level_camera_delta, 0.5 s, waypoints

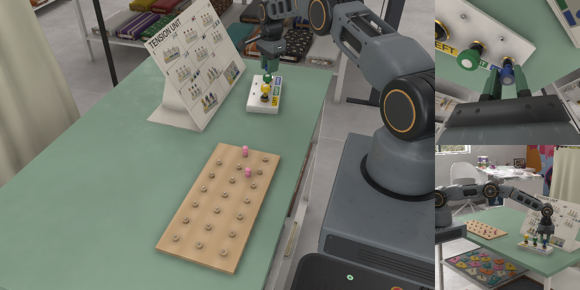R 149 621 1169, 0 100 0, -47 0 88, 26. Base. Camera 701, -3 63 77, 100 4 0

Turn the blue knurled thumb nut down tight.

R499500500500630500496 B500500500
